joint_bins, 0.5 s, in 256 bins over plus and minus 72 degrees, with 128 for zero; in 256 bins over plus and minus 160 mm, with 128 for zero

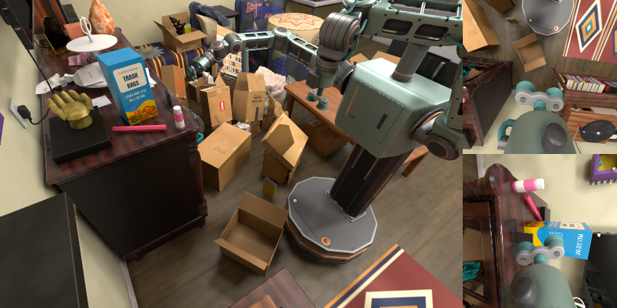R joints 127 74 53 80 17 -21 -8, 680 -533 1079, 88 35 -32, 22 30 93, 40. L joints 156 -2 54 80 73 -71 -19, 457 30 1202, 0 0 -100, 0 100 0, 40. Torso joints 594. Camera 919 448 1566, -29 -64 -71, -91 41 0

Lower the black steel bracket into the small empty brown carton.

88 115 135 110 73 147 156 255 128 128 128 128 128 128 128 255 128
